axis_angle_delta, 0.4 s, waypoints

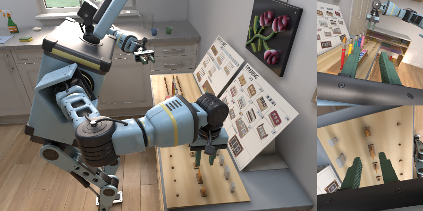R 497 -476 990, -1 1 -100, -100 1 1, 33. L 356 195 1066, 25 -97 4, -97 -25 0, 36. Base. Camera 318 -989 1559, 6 83 -55, 100 -9 -2

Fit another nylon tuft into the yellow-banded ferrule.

right position: 0.1 -2.7 -7.5; rotation: -0.78 -0.61 -0.10 0.3
left position: 0.0 0.0 0.0
